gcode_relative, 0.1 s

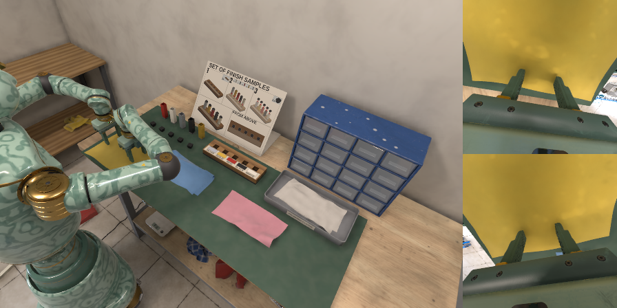R 439 -89 27, -1 0 -100, 100 -1 -1, 55. L 438 76 27, 0 0 -100, -100 1 0, 55. Base. Camera 17 -861 884, 57 39 -72, 60 -80 5

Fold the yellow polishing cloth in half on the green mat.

T1 G91 G1 X0.2 Y0.0 Z-1.4
T2 G91 G1 X-0.2 Y0.0 Z-1.3
